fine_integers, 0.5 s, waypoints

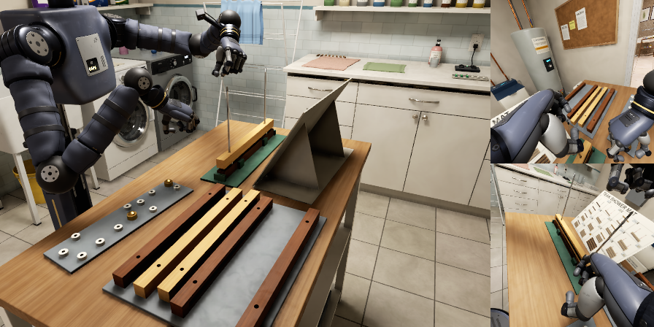R 417 -79 142, -11 22 -97, 89 46 0, 19, tips 17 23 106, 17 70 107, 6 43 74, -10 40 66, -21 39 60. L 539 -47 309, -24 -45 -86, -58 78 -24, 19, tips 17 -23 106, 17 -71 108, 6 -43 74, -10 -40 66, -21 -39 60. Base. Camera 785 -1032 550, -15 88 -46, 99 17 -1
41726,-7926,14201,-15216,-24903,-1938,1884,1674,2302,10609,1687,7021,10740,600,4350,7405,-987,4039,6635,-2139,3907,6007,53879,-4721,30890,7847,-25981,5196,1901,1707,-2307,10615,1677,-7083,10815,627,-4335,7410,-999,-4042,6582,-2113,-3894,5970,0,0,0

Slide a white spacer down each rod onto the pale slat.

39433,-19846,11703,-15985,-24083,-2416,1930,1677,2294,10610,1632,7079,10706,601,4349,7395,-973,4035,6672,-2038,3910,5980,47147,-12903,28280,9748,-25684,4321,1945,1709,-2301,10616,1679,-7088,10811,628,-4360,7346,-1003,-4048,6578,-2085,-3886,5976,2,0,-2
